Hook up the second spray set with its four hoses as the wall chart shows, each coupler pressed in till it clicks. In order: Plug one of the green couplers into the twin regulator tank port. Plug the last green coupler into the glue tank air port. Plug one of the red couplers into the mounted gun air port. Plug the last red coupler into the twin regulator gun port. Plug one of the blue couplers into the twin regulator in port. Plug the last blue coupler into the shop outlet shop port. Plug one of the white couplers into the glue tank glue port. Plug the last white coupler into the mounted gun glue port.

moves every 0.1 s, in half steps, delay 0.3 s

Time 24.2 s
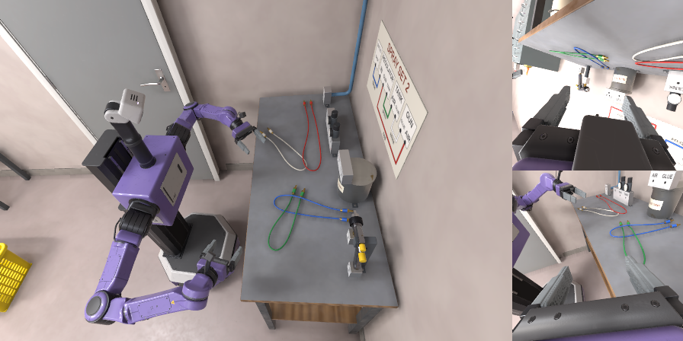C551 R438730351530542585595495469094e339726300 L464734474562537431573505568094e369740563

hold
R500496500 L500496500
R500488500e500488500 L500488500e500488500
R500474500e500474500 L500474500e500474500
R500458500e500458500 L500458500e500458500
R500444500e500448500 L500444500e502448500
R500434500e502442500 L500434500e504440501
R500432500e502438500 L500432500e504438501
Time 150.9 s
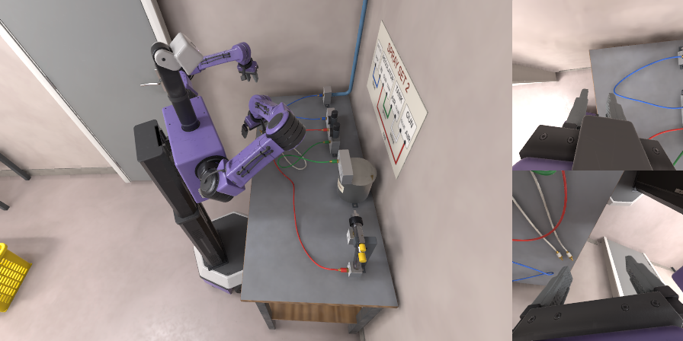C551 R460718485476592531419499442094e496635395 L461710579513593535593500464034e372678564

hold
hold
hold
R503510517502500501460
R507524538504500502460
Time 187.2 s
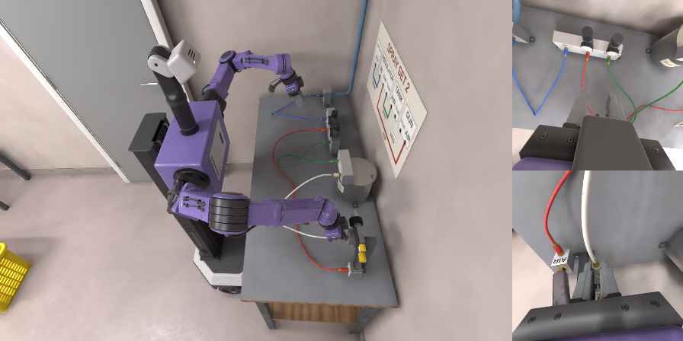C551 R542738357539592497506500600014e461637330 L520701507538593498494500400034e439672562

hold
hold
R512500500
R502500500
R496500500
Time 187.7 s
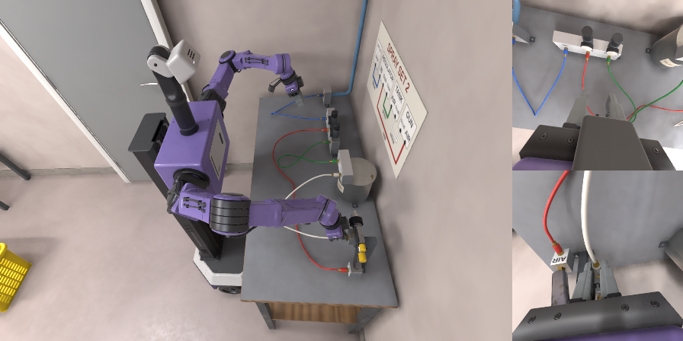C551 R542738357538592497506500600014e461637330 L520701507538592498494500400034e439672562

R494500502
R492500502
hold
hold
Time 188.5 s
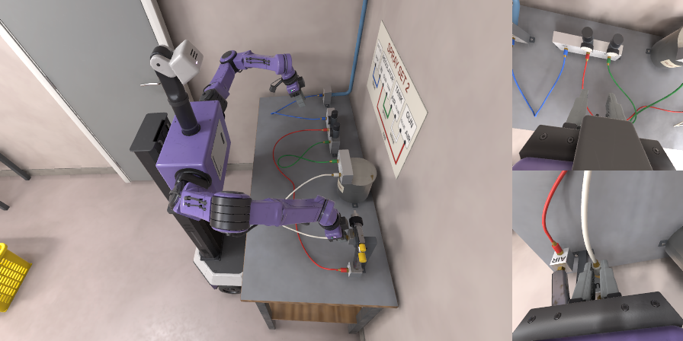C551 R542738357541591498506500600014e460635330 L521701507537593498494500400034e439672562

R502498500
R496488500
R482470500
R464444498e450474477
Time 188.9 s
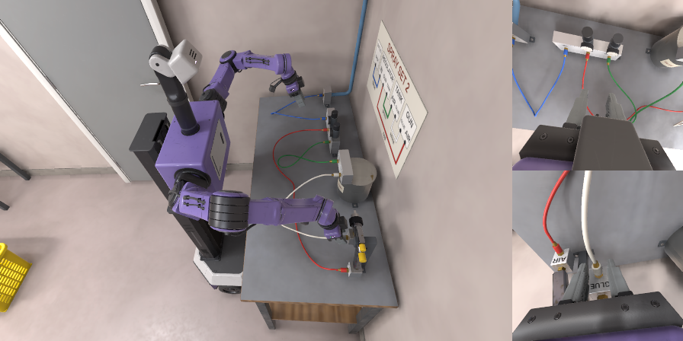C551 R542738357541591497507500600033e460635330 L520701507538593498494500400034e439671562

R446422493
R428404477500500502500
R415398459500500504500 L498500500
R413402449e371484438
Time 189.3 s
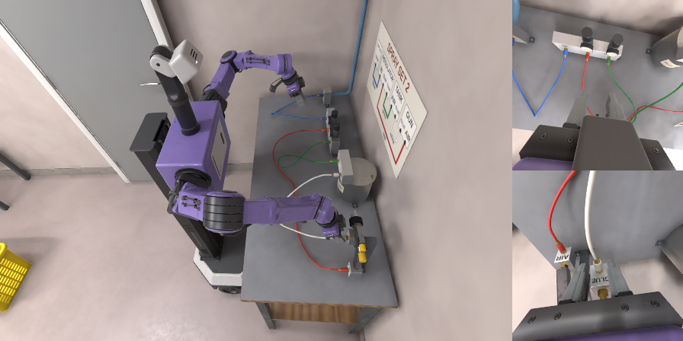C551 R539733357541591498507500600033e457633329 L521701507538593498494500400034e439671562

R415410447500500506500e375506434
R421422455500498506500e389570401
R433434459e413632383
R444442463500500504500e435668387
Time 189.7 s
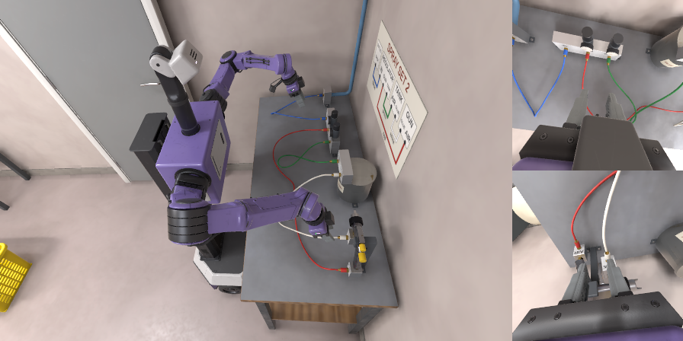C551 R524715350540592498507500600033e434628319 L521701507538593498494500400034e439672562

R456450461e459658419
R462458464e471624450
R472468474e482584472
Re492544488
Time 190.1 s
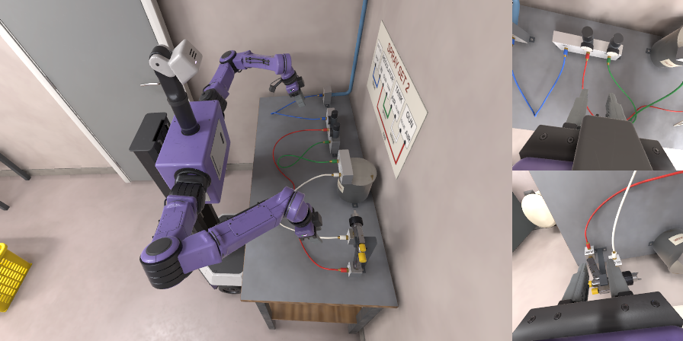C551 R515705344538592499506499600033e422650301 L521701507538593498494500400034e439672562

hold
hold
hold
hold
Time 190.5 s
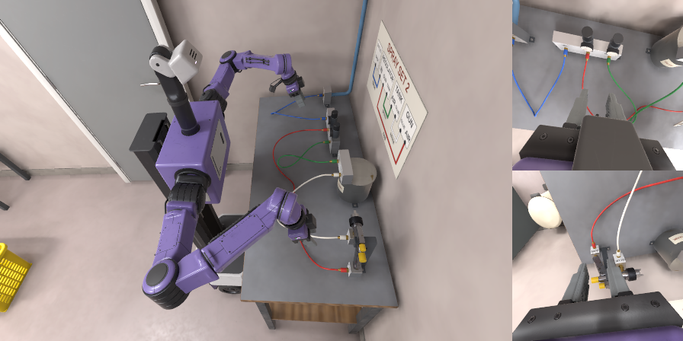C551 R511701341538593498506500600033e419661298 L520701508538593498494500400034e439672562

hold
hold
hold
hold
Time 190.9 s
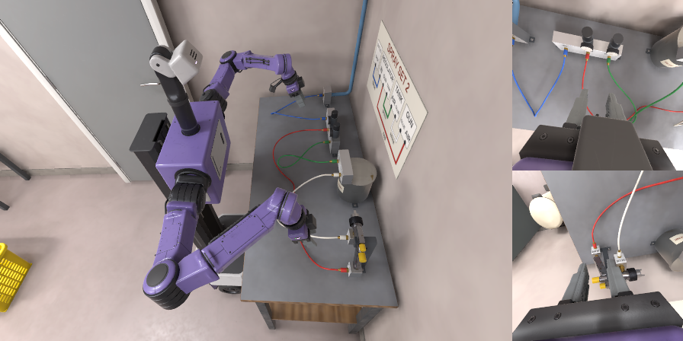C551 R511701340537593498506500600033e419661298 L521701507538593498494500400034e439672562

hold
hold
hold
hold
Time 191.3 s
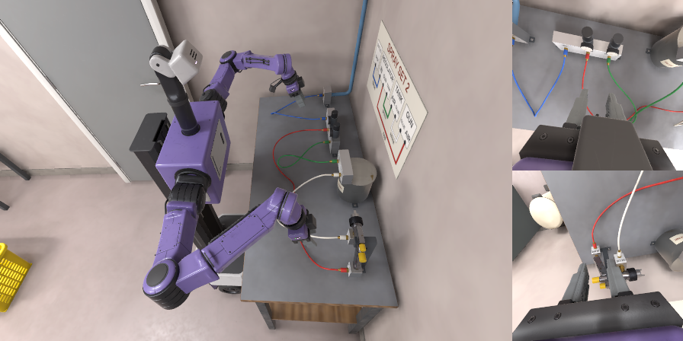C551 R511701340537593498506500600033e419661298 L521701507538593498494500400034e439672562

hold
hold
hold
hold
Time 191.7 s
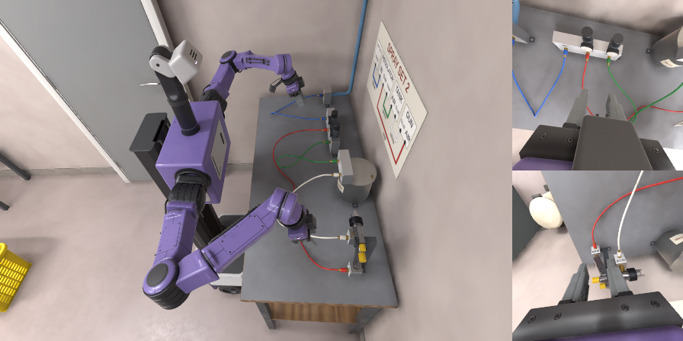C551 R511701340537593498506500600033e419661298 L521701507538593498494500400034e439672562

done
